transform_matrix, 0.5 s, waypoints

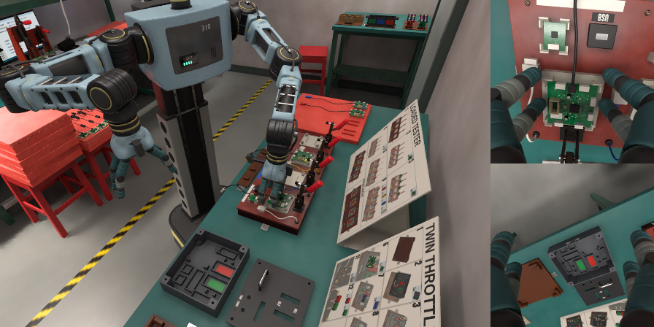R 418 -360 257, 0 0 -100, 0 100 0, 112, tips 19 -66 131, 19 66 131, -19 66 131, -19 -66 131. L 527 -43 66, -3 -9 -100, -48 87 -6, 59, tips 19 38 131, 19 -38 131, -19 -37 132, -19 38 131. Base. Camera 981 -472 707, -62 46 -64, 62 78 -5
right matrix: -1.000 0.000 -0.002 0.418 0.000 1.000 0.002 -0.360 0.002 0.002 -1.000 0.257; gripper: 0.112; thumb: 0.019 -0.066 0.131; index: 0.019 0.066 0.131; middle: -0.019 0.066 0.131; ring: -0.019 -0.066 0.131
left matrix: -0.875 -0.482 -0.031 0.527 -0.478 0.874 -0.091 -0.043 0.071 -0.065 -0.995 0.066; gripper: 0.059; thumb: 0.019 0.038 0.131; index: 0.019 -0.038 0.131; middle: -0.019 -0.037 0.132; ring: -0.019 0.038 0.131
base: 0.000 0.000 0.000

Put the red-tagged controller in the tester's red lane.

right matrix: -1.000 0.000 -0.001 0.418 0.000 1.000 0.001 -0.360 0.001 0.001 -1.000 0.257
left matrix: -0.876 -0.482 -0.025 0.475 -0.479 0.874 -0.082 -0.011 0.061 -0.060 -0.996 0.124; middle: -0.019 -0.038 0.132
